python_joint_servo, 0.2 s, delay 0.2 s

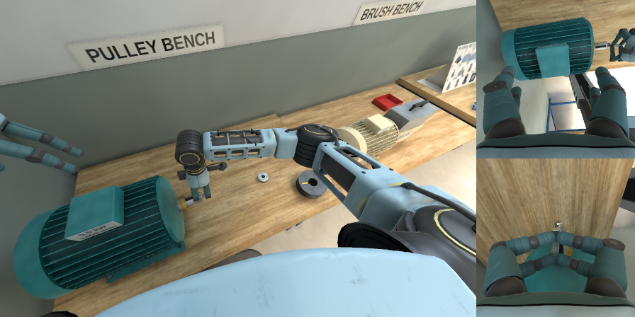R joints 66 12 -84 98 68 -90 -98, 382 52 1005, -1 7 -100, -100 -3 0, 0, tips 19 -8 109, 19 9 108, -19 8 109, -19 -8 109. L joints -5 118 28 118 -55 95 -52, 362 309 1279, 0 0 -100, 0 -100 0, 112, tips 19 66 131, 19 -66 131, -19 -66 131, -19 66 131. Torso joints 834. Base. Head -14 55. Camera 123 -16 1523, 55 -14 -82, -25 -97 0
right.servo_j([1.156, 0.207, -1.461, 1.705, 1.183, -1.571, -1.715])
right.gripper.move(0.000)
right.move_thumb(0.019, -0.008, 0.109)
right.move_index(0.019, 0.009, 0.108)
right.move_middle(-0.019, 0.008, 0.109)
right.move_ring(-0.019, -0.008, 0.109)
left.servo_j([-0.079, 2.055, 0.484, 2.061, -0.963, 1.653, -0.913])
left.gripper.move(0.112)
left.move_thumb(0.019, 0.066, 0.131)
left.move_index(0.019, -0.066, 0.131)
left.move_middle(-0.019, -0.066, 0.131)
left.move_ring(-0.019, 0.066, 0.131)
torso.move(0.834)
base.move(0.000, 0.000, 0.000)
head.move(-0.250, 0.960)

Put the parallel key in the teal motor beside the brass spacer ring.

right.servo_j([1.126, 0.076, -1.511, 1.584, 1.145, -1.510, -1.800])
right.move_thumb(0.019, -0.004, 0.107)
right.move_index(0.019, 0.004, 0.106)
right.move_middle(-0.019, 0.003, 0.106)
right.move_ring(-0.019, -0.004, 0.106)
left.servo_j([-0.081, 2.058, 0.486, 2.062, -0.960, 1.651, -0.911])
